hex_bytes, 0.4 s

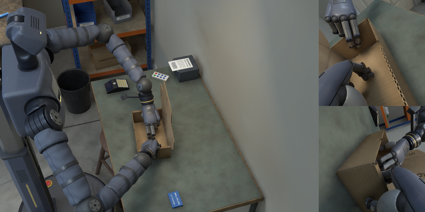R -19 1501 1084, 47 85 25, -24 -15 96, 10, tips 15 44 123, 24 72 125, 6 67 124, -10 42 53, -22 42 51. L -55 1527 1248, 2 100 0, -27 1 96, 80, tips 14 1 124, 23 -94 125, 6 -95 125, -10 -41 65, -21 -40 59. Base. Camera 1543, 0 74 68, 100 0 0

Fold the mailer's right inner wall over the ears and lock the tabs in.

80B8268279537FE803FFF81C8337F38007EF7F180480681280080080080080080080080080080080080033A800800800800800800800800800800800800800800800800800800
